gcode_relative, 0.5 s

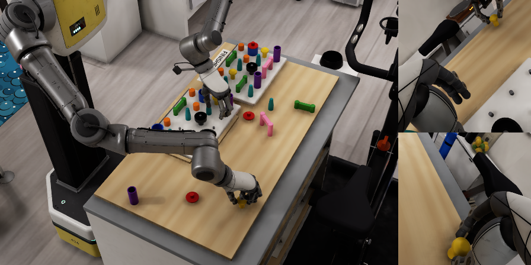R 824 -206 874, 0 0 -100, 79 61 0, 25, tips 15 28 134, 26 69 135, 6 69 135, -11 47 60. L 589 54 926, 0 -1 -100, -97 25 0, 54, tips 13 -16 134, 25 -86 136, 7 -86 136, -11 -43 70. Base. Camera 1244 -1077 2190, -37 58 -72, 87 50 -5

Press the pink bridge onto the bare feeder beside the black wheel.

T1 G91 G1 X-65.0 Y34.8 Z36.7 A0.3 B0.1 C-0.8 S10.0
T2 G91 G1 X44.1 Y20.7 Z1.4 A0.0 B0.0 C19.5 S53.8
T2 M100 (middle) 0.0 1.1 0.0
T2 M100 (ring) 0.0 -0.1 1.0
